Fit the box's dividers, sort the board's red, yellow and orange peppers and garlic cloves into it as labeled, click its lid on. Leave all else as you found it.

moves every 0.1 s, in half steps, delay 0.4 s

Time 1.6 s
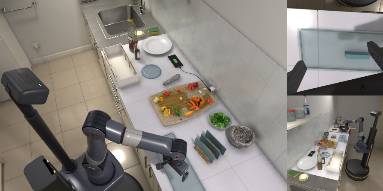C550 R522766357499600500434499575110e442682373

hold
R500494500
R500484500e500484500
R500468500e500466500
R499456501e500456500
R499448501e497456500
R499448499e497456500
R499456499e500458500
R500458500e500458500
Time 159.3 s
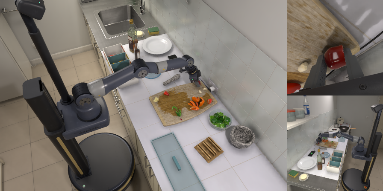C550 R583799525544590491520500598032e480728499

R460428506
R457424507
R465436504
R476454500
R487478499
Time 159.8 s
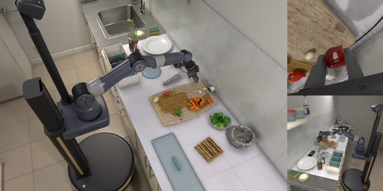C550 R577787526543590491520500598032e476715499

R496490500
R498498499
hold
hold
R481496509500498500500
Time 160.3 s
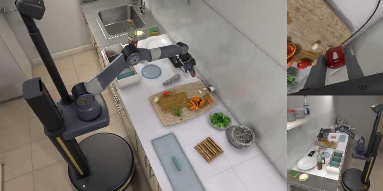C550 R571775527543590491520500598032e470701499

R458496521500496504500
R432494535499494508500
R410494545498492510500
R392492555498490510500
R384490560498490510500
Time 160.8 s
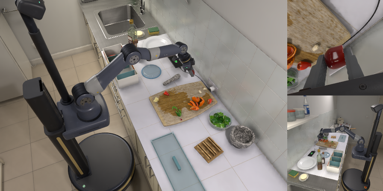C550 R568774529543590491519500598032e469700499

R383490562497488512500
R383492562497488512500
R382494559499488513500
R380492558499488513500
R380490558499488513500
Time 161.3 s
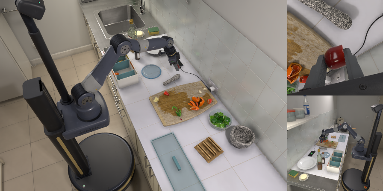C550 R542772543536593493510504599032e456687503

R382492559499488513500
R382492559500488511500
R381492561500488511500
R383492562500488511500
R382492564500488511500
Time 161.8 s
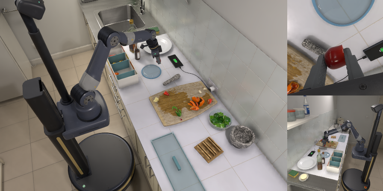C550 R507770562526597495497506600032e439676509

R386492565501486513500
R390492570501486513500
R394494576501486512500
R393498579501486512500
R398500582501486512500
